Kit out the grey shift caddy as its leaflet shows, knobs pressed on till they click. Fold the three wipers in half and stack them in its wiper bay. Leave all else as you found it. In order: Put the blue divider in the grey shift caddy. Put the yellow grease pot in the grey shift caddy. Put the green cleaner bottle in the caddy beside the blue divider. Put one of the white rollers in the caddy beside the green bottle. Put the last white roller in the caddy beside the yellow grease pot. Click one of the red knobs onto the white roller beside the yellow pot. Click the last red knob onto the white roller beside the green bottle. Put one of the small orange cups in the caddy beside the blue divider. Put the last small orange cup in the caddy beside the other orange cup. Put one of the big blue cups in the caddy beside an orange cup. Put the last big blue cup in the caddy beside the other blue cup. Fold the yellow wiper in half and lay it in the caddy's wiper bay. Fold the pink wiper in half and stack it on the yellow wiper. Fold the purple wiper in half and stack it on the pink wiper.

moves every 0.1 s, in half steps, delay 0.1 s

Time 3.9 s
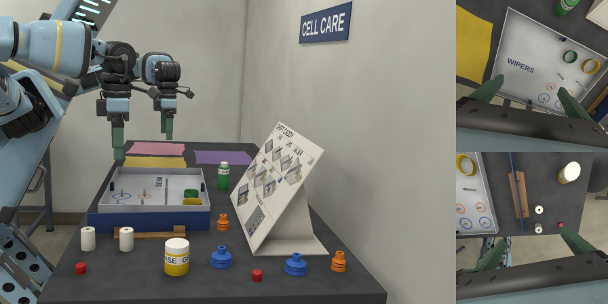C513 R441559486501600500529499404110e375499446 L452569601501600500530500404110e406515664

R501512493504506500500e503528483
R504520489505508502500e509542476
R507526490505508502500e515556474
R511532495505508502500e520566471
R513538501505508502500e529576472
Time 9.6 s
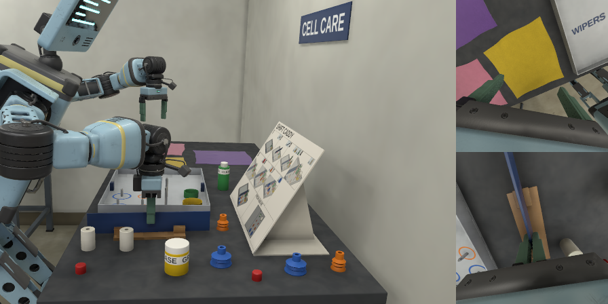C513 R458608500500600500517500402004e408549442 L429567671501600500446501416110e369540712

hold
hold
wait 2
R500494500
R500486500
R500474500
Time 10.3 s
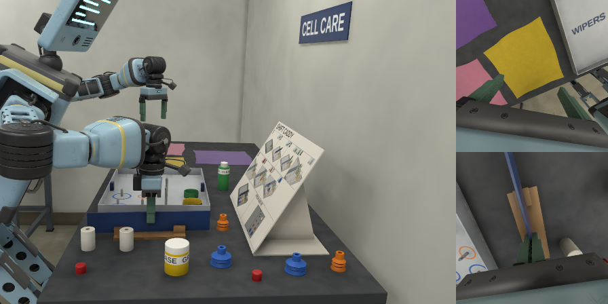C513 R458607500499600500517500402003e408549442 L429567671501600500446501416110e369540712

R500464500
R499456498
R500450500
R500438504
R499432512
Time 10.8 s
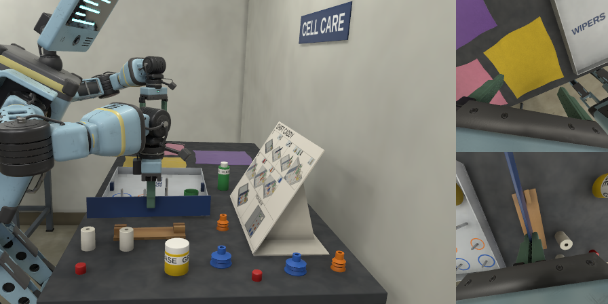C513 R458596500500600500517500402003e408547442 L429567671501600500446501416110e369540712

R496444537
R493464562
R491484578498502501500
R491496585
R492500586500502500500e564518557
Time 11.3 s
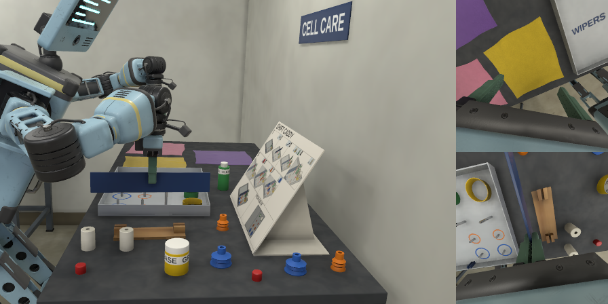C513 R456585515499600500516500401003e419551449 L429567671501600500446501416110e369540712

R490500585e558502557
R490500585e556490558
R490500585502502499500e553478560
R490500585e550478563
R490498585500502500500e548476569
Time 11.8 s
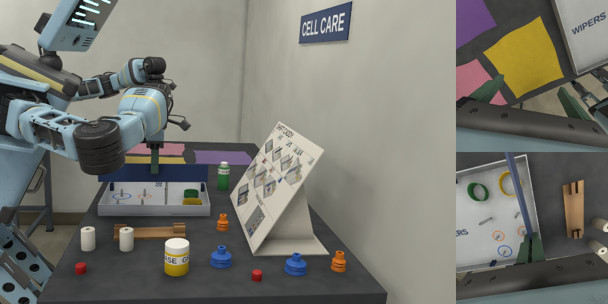C513 R454585539499600500515500401003e436551465 L429567671501600500446501416110e369540712

R490500585e545478572
R492498586e540486576
R491500585502502499500e534496583
R490500585e529484577
R490500585e524472579
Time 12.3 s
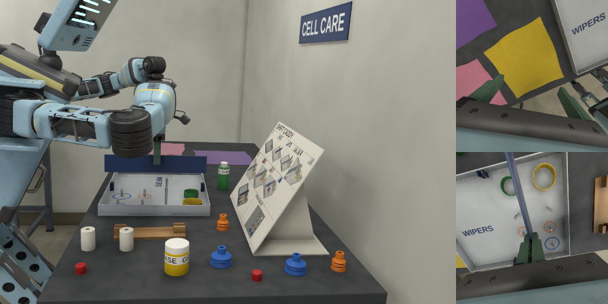C513 R451585563499600500513500401003e448547486 L429567671501600500446501416110e369539712

R491500583500502500500e520480581
R492504576
R493514562
R497528538
R498544516
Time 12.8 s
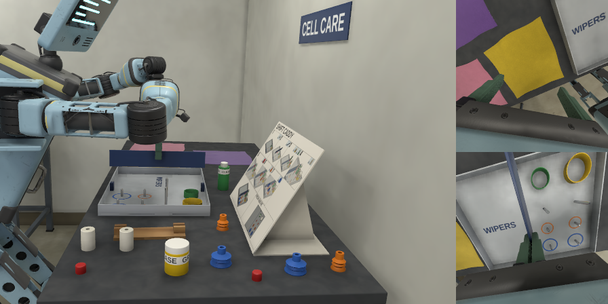C513 R449587583499600500512500401003e453543506 L429567671501600500446501416110e369540712

R500548504
R500542500
R500530500
R500520500
hold
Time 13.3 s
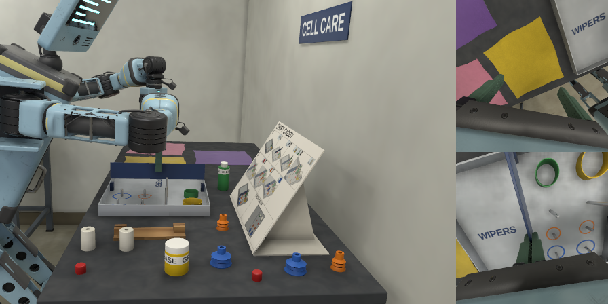C513 R449598584499600500512500401003e453549508 L429567671501600500446501416110e369540712

hold
hold
R499504503
R499508503500502500500
R499510503
R499510503501500497500
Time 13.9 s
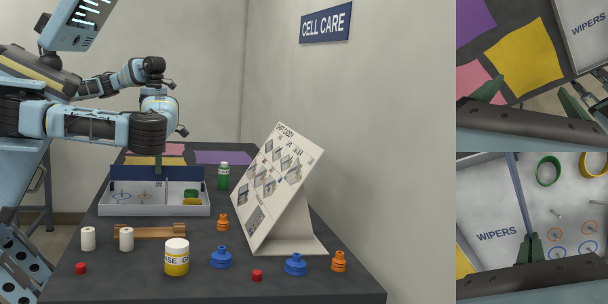C513 R449600584499600500512500401003e453551508 L429567671501600500446501416110e369540712

R499512503
R500514500500500500500
R502514499
R500512500
R500512500
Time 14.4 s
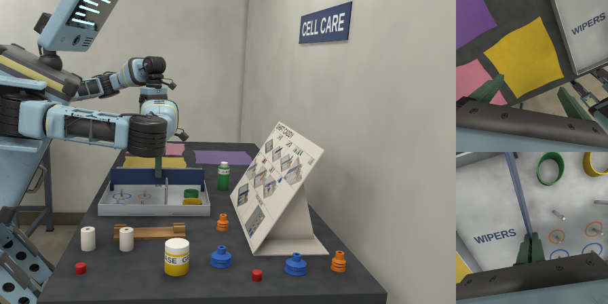C513 R449603585500600500511500401003e453552508 L429567671501600500446501416110e369540712

R500510500
hold
hold
R500500500
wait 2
R500502500
R500504500
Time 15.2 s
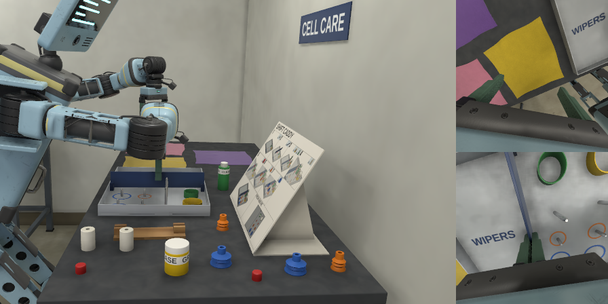C513 R449606585500600500511500401003e453554508 L429567671501600500446501416110e369540712

R500508500
R500512500
R500512500e500500500
R500512500e500498500
R500508500
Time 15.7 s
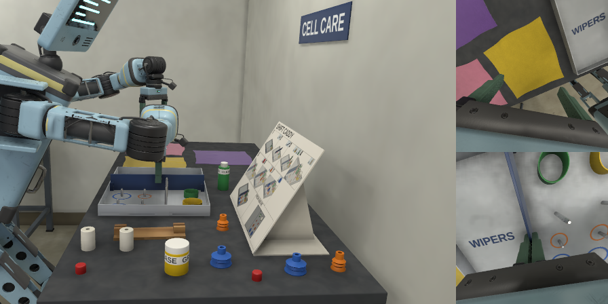C513 R449608585500600500511500401003e453554508 L429567671501600500446501416110e369540712

R500508500
R500508500
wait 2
R500506500499500498510
R500502500499500498524
hold
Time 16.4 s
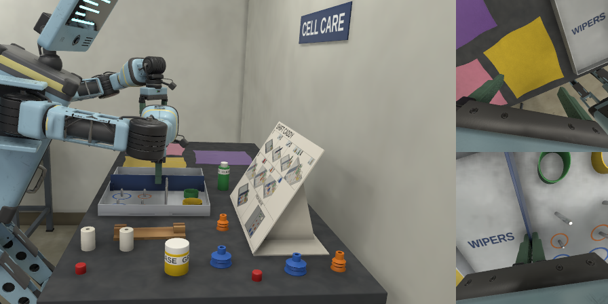C513 R449609585499600499512499401012e453554508 L428567671501600500446501416110e369540712

R500498500
hold
hold
hold
R500494500
R500484500500500500503
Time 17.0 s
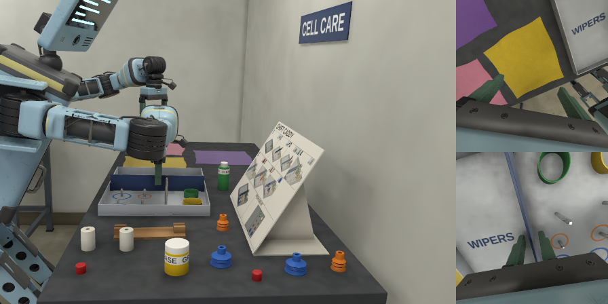C513 R449609585500600499512499401027e453554508 L429567671501600500446501416110e369539712

R500472500
R500458500
R501442497
R501434493500500500506
R507436471
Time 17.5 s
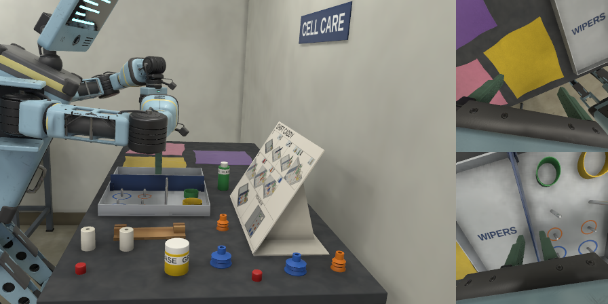C513 R449597584500600500512500401036e453550508 L429567671501600500446501416110e369539712

R513446446500500500504
R518468427e488480429
R521490419500500500504
R520500417
R519500415498500501504
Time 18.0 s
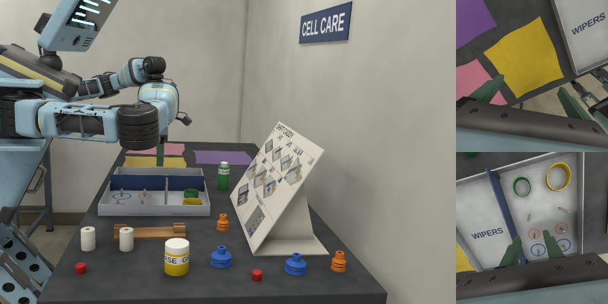C513 R453588567500600500512500401044e451544493 L429567671501600500446501416110e369540712

R521500414
R522498416500500500504
R521498414
R521500414498500501504e457492432
R520500417
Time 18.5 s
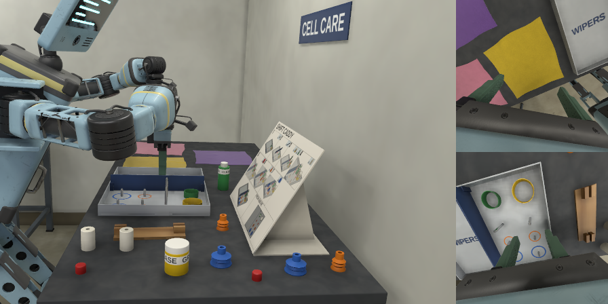C513 R459587543500600500512500401056e441545472 L429567671501600500446501416110e369540712

R520500417500500500504
R522500416
R522498416500500500504
R522498416
R522500416500500500504
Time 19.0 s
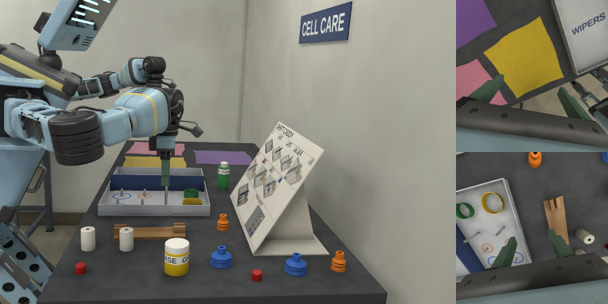C513 R464587520500600500512500401064e428544455 L429567671501600500446501416110e369539712

R522500416
R522500416498500501504
R522498416
R522498416500500500504
R521500414
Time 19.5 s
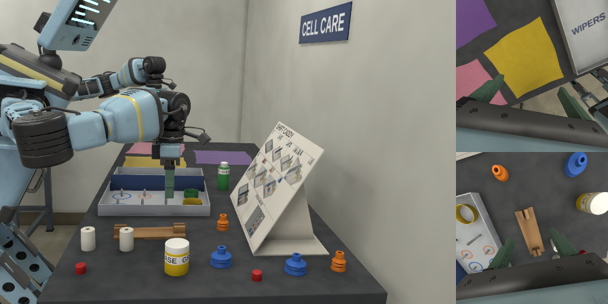C513 R470587496500600500512500401076e415544446 L429567671501600500446501416110e369539712

R522500416500500500504
R522498416
R522498416499500498504
R522500416
R522502416500500500504
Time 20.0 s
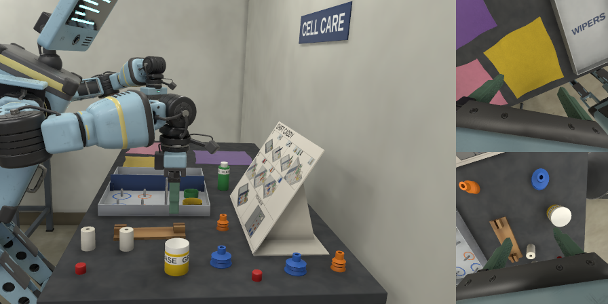C513 R476586472500600500512500401084e407543441 L429567671501600500446501416110e369539712

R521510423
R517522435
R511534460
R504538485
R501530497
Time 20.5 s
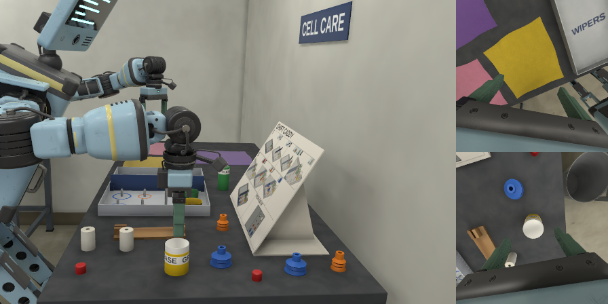C513 R480592456500600500512500401088e405544440 L429567671501600500446501416110e369539712

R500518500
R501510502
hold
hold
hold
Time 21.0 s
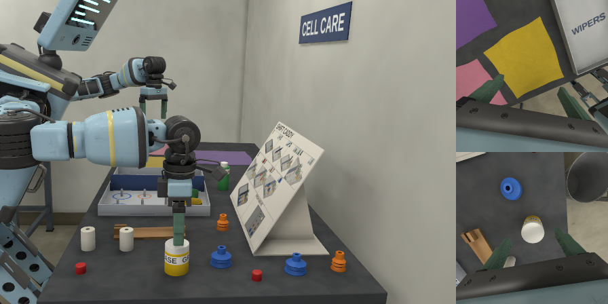C513 R480596456500600500512500401088e405544440 L429567671501600500446501416110e369539712

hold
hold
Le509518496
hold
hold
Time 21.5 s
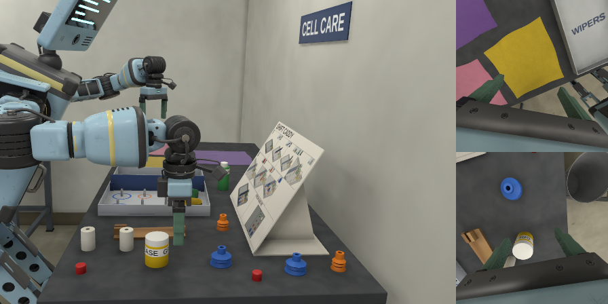C513 R480596456500600500512500401088e405544440 L429567671501600500446501416110e369541711

hold
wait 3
R493500503
R485502506
R475504513
R465506520
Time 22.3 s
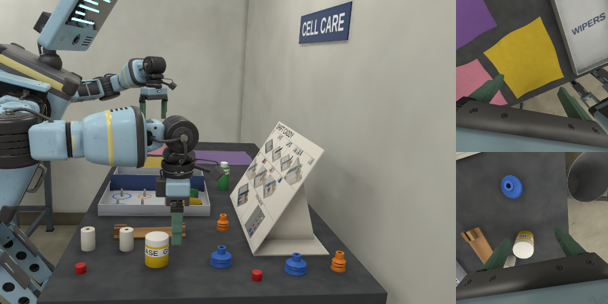C513 R478596456500600500512500401088e403544439 L429567671501600500446501416110e370542711

R457508526
R455514526500500500495
R467526519
R484538509501500502492
R496542502501500502495
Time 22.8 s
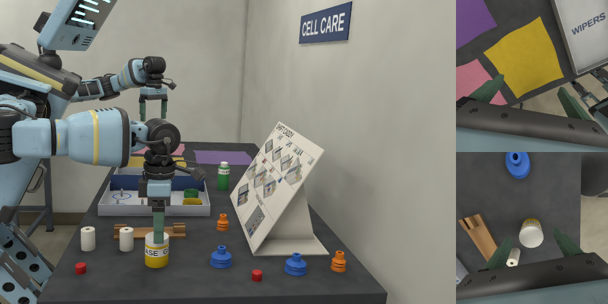C513 R468600463500600500512500401083e396542436 L428567671501600500446501416110e369542711

R500540500
R500528500
R500518500
hold
R500504500
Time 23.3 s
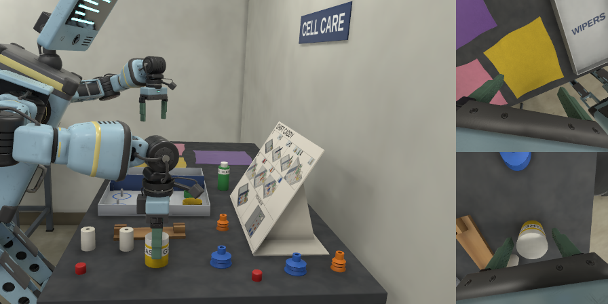C513 R468609463500600500512500401078e396542437 L428567671501600500446501416110e369542711

hold
hold
hold
R500500500500500500495
hold
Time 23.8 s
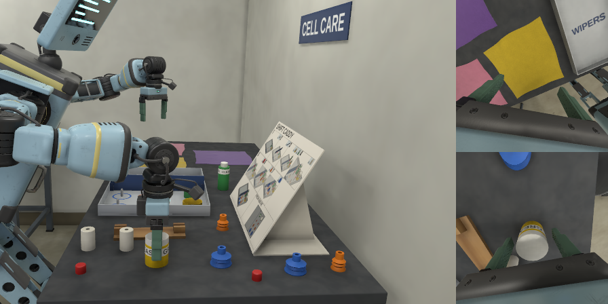C513 R468609463500600500512500401077e396542437 L429567671501600500446501416110e369542711

R500500500500500500495
hold
R500500500500500500495
hold
R500500500500500500495
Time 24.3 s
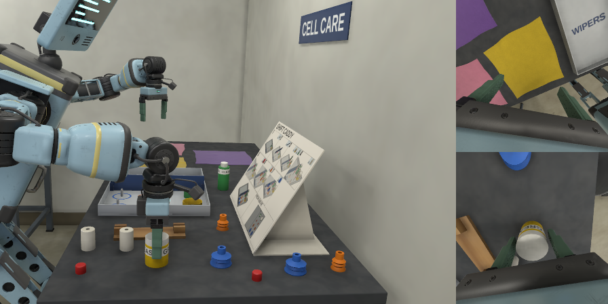C513 R468609463500600500512500401063e396542437 L429567671501600500446501416110e369542711

hold
R500500500500500500495
hold
R500500500500500500495
hold
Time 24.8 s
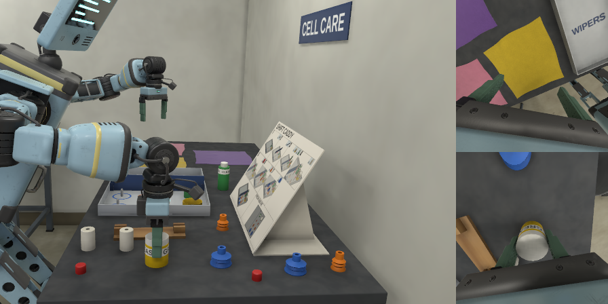C513 R468609463500600500512500401052e396542437 L429567671501600500446501416110e369542711

R500500500500500500495
hold
R500500500500500500495
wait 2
R500494500
R500486500
R500472500
R500460500
R500444500
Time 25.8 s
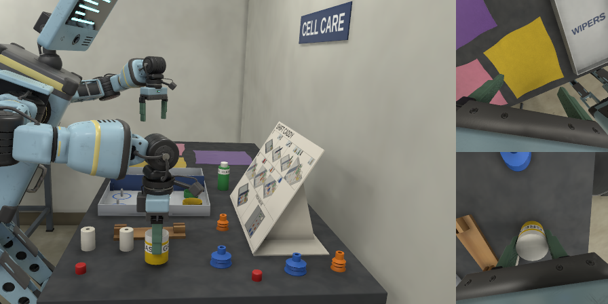C513 R468605463500600500512500401051e396542436 L429567671501600500446501416110e369542711

R500436504
R503440527
R507452551
R511474569
R513490579
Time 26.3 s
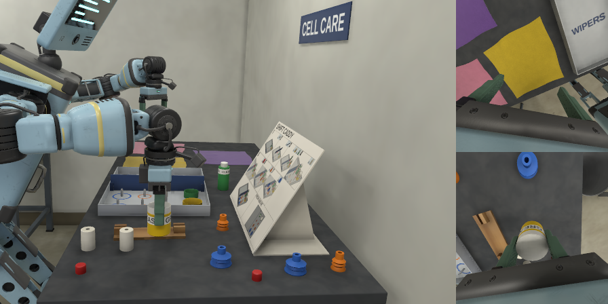C513 R468591469500600500512500401051e399542437 L428567671501600500446501416110e369542711

R512498582
R510500583
R511500585
R513500584e553506531
R512498582
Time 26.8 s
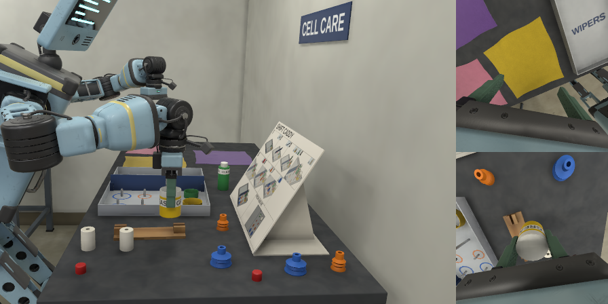C513 R472590491499600500512500401051e413546444 L429567671501600500446501416110e370542711

R510498583
R510500583
R512500582
R513498584
R513498584
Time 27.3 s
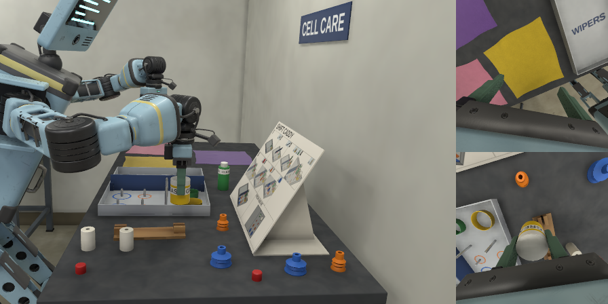C513 R476590514499600500512500401051e428548456 L429567671501600500446501416110e370542711

R511500585
R512500582
R512500582e544496566
R511502580e540496565
R509512570
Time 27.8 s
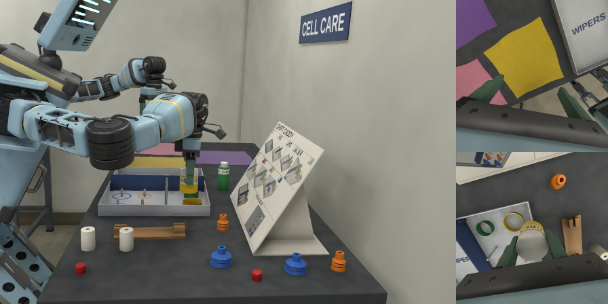C513 R479590538499600500512500401051e441550473 L429567671501600500446501416110e370542711

R507526556
R505536531
R502538510
R500530500
R500518500
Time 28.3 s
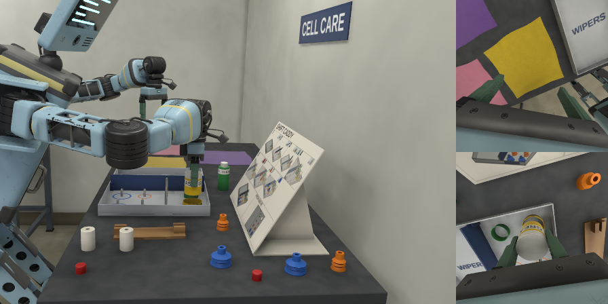C513 R481598550499600500512500401051e446553482 L429567671501600500446501416110e370542711

hold
hold
R500500500
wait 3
R497500499
R497504497
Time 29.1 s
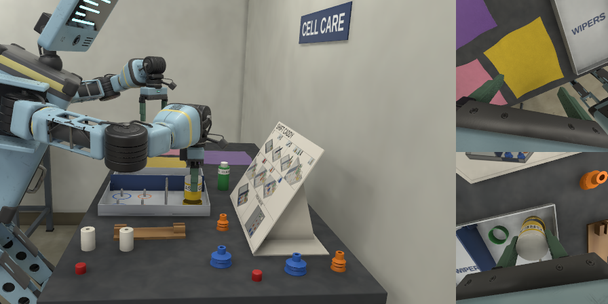C513 R481600550499600500512501401051e446554482 L429567671501600500446501416110e370542711

R497510497
R497514497
R497516499
R499518498
R500518500
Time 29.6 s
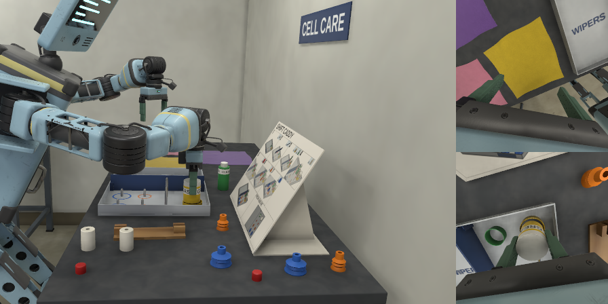C513 R480603549499600500512501401051e445555481 L429567671501600500446501416110e370542711

R498520501
R496514502
R496508502
R496506502
hold
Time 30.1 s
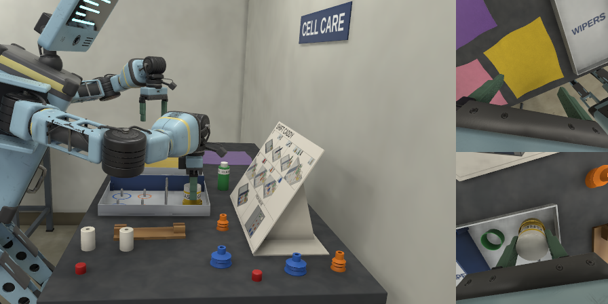C513 R481607549500600500512500401051e445557481 L429567671501600500446501416110e370542711

hold
hold
R498502501
R500504500
hold
hold
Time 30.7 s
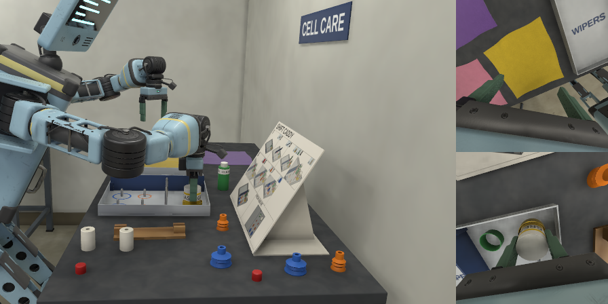C513 R481608549499600500512500401051e445557481 L428567671501600500446501416110e370542711

hold
R500502500500500500519
hold
hold
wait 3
R500494500
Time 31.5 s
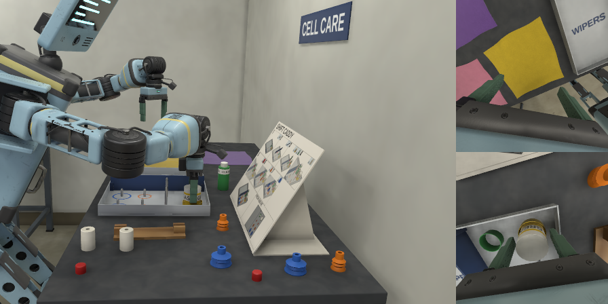C513 R481608549499600500512500401070e445558481 L429567671501600500446501416110e370542711

R500486500
R500474500
R500462500
R500448500
R502440504e505470507
